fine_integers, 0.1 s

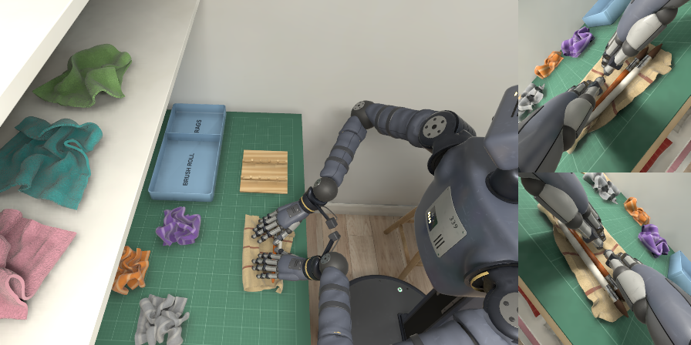R 450 -157 771, 8 2 -100, 94 34 8, 31, tips 55 104 75, 27 143 97, 5 156 99, -18 145 97, -39 120 88. L 445 -20 772, 7 -2 -100, -94 34 -8, 30, tips 55 -104 74, 27 -144 97, 4 -154 101, -18 -145 97, -40 -123 85. Base. Camera 513 447 1840, 3 -63 -78, -100 -4 0
44989,-15654,77131,17768,25307,978,3074,5538,10372,7479,2665,14304,9702,452,15588,9884,-1754,14508,9733,-3932,12048,8838,44533,-2038,77158,-17774,25328,-961,2972,5534,-10412,7434,2683,-14367,9677,430,-15401,10080,-1757,-14490,9691,-4024,-12266,8546,0,0,0

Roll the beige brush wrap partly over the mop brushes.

45382,-15643,76918,17812,25369,892,2944,5534,10369,7487,2658,14316,9689,364,15237,10249,-1746,14512,9727,-4038,12291,8490,44964,-2031,77017,-17795,25361,-892,2935,5528,-10417,7431,2670,-14307,9734,421,-15357,10232,-1745,-14507,9768,-4032,-12263,8550,4,0,-2
